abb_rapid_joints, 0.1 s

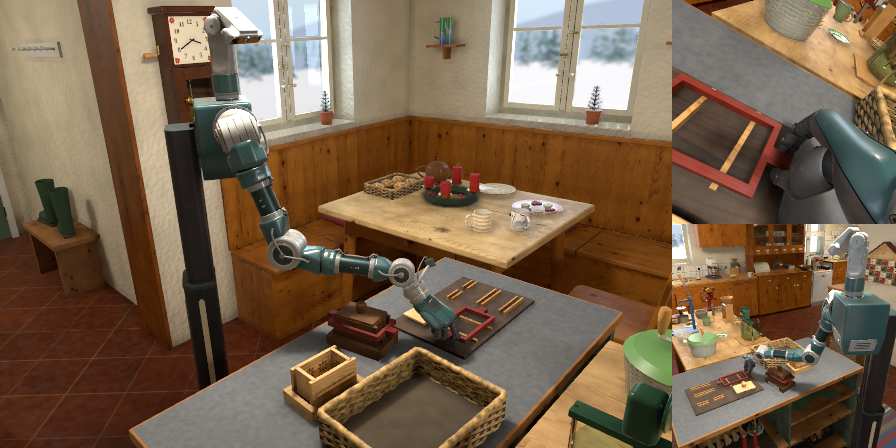R joints 14 11 24 67 -10 -47 44, 546 -444 830, 20 11 -98, 51 -86 1, 15, tips 15 33 124, 20 63 125, 8 63 125, -10 40 60, -21 39 55. Torso joints 887. Base. Camera -24 -1565 1632, 22 91 -35, 97 -25 -4
MoveAbsJ [13.8,11.3,23.5,67.1,-10.5,-47.1,44.4], vmax, fine, tool0;
g_MoveTo 15.3;
Set_thumb [15.1,32.6,124.1];
Set_index [20.3,62.9,125.0];
Set_middle [7.7,63.0,124.8];
Set_ring [-9.5,39.7,60.4];
Set_little [-20.8,39.4,54.6];
Set_torso [887.2];
Set_base [0.0,0.0,0.0];

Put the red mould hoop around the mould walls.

MoveAbsJ [12.9,12.3,22.1,70.0,-9.2,-49.8,45.2], vmax, fine, tool0;
g_MoveTo 0.6;
Set_thumb [21.3,76.0,99.5];
Set_index [19.9,40.3,115.2];
Set_middle [5.2,42.6,114.0];
Set_ring [-9.5,40.2,57.8];
Set_little [-20.6,39.6,53.3];
Set_base [0.1,0.1,0.0];
